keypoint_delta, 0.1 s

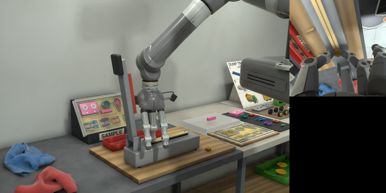R 20 429 1209, 0 100 0, 23 0 -97, 18, tips 0 -22 175, 30 108 169, 0 20 178, -30 109 170. Camera 543, 0 23 97, 100 -1 0

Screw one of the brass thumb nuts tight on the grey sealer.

R500499500507500487493500514t500508497i500492505m500486495r500495503
